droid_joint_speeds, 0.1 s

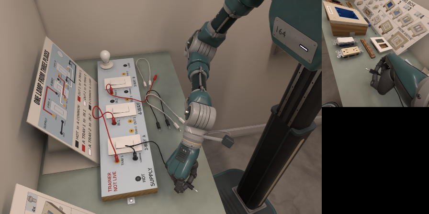R joints 16 25 -62 106 8 -56 47, 385 84 51, -8 20 -98, 91 42 2, 1, tips 17 35 106, 19 56 108, 7 44 64, -10 42 57, -22 41 51. Torso joints 899. Base. Camera 609 394 787, -28 -63 -72, -92 39 1

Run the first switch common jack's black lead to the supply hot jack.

[0.39, 0.19, -0.13, 0.42, -0.01, -0.36, -0.53, 1.00, 0.000, 0.000, 0.000, 0.000, 0.000, 0.000, 0.000, 0.000, 0.000, 0.000, 0.000, 0.000, 0.000, 0.000, 0.000, 0.000, 0.000, 0.000, 0.00]
